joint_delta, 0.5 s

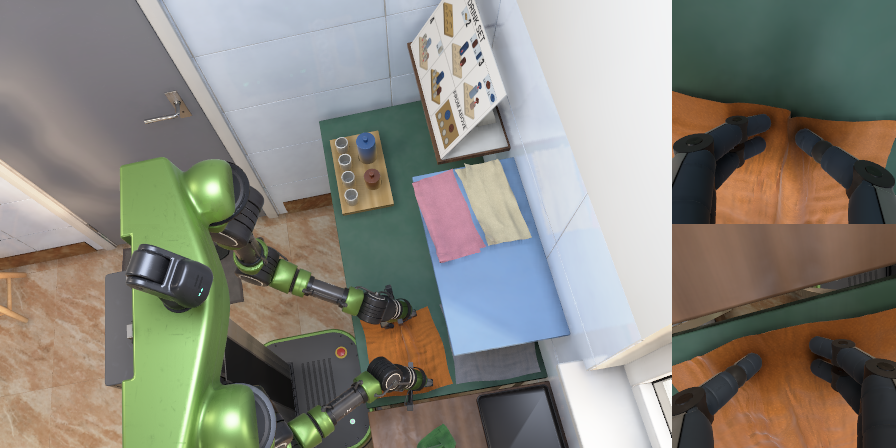R joints -27 -12 87 -32 -46 -126, 393 -104 17, -1 0 -100, -99 17 1, 43, tips 0 -29 145, 12 31 147, -12 32 147. L joints -27 -12 87 -28 -43 -134, 393 97 16, -2 0 -100, 100 6 -2, 24, tips 0 19 144, 12 -20 145, -12 -23 146. Torso joints 758. Base. Camera 366 -329 1825, -6 40 -91, 98 -16 -13

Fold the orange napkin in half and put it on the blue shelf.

R502503493501502499482t500509499i500491498m500491498 L499501495495502505510t500507502i500495501m500498501 B500500500
